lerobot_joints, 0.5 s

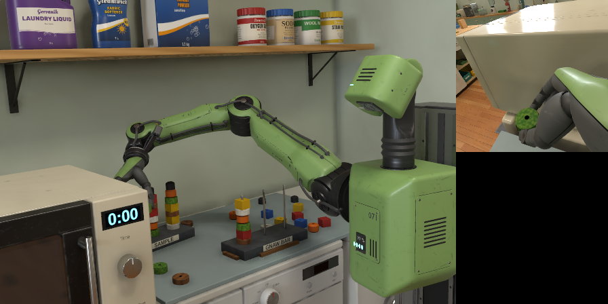R joints -21 122 74 70 146, 483 -382 192, -22 61 -76, 95 32 -2, 18, tips 15 23 124, 15 67 125, 7 45 63, -10 43 56. Torso joints 525. Base. Camera 753 763 508, -40 -90 -17, -91 41 -5
{"j1.pos": -21.4, "j2.pos": 122.5, "j3.pos": 74.2, "j4.pos": 69.7, "j5.pos": 145.7, "grip.pos": 19, "thumb_x.pos": 15.0, "thumb_y.pos": 23.1, "thumb_z.pos": 124.3, "index_x.pos": 15.0, "index_y.pos": 67.0, "index_z.pos": 125.4, "middle_x.pos": 6.7, "middle_y.pos": 44.9, "middle_z.pos": 63.3, "ring_x.pos": -9.8, "ring_y.pos": 42.6, "ring_z.pos": 55.6, "t1.pos": 524.7, "forward.pos": 0.0, "left.pos": 0.0, "turn_left.pos": 0.0}

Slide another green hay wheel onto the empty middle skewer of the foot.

{"j1.pos": -14.3, "j2.pos": 124.2, "j3.pos": 93.8, "j4.pos": 70.6, "j5.pos": 139.5, "grip.pos": 3, "thumb_x.pos": 16.1, "thumb_y.pos": 41.4, "thumb_z.pos": 120.3, "index_x.pos": 17.3, "index_y.pos": 49.6, "index_z.pos": 120.4, "middle_x.pos": 6.7, "middle_y.pos": 44.9, "middle_z.pos": 63.2, "ring_x.pos": -9.8, "ring_y.pos": 42.7, "ring_z.pos": 55.5, "t1.pos": 524.7, "forward.pos": 0.0, "left.pos": 0.0, "turn_left.pos": 0.0}
